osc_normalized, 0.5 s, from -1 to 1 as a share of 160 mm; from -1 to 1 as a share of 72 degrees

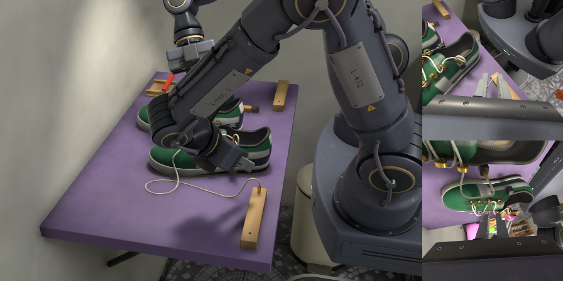R 437 -21 145, -34 55 -76, -94 -27 23, 13. L 317 144 103, -46 -57 -68, -76 65 -3, 18. Base. Camera 210 913 645, 18 -82 -54, -98 -22 0

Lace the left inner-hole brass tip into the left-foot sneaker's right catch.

[0.164, 0.025, -0.106, 0.026, 0.043, 0.015, 0.76, -0.067, 0.106, -0.188, -0.188, 0.164, 0.109, 0.68, 0.000, 0.000, 0.000]
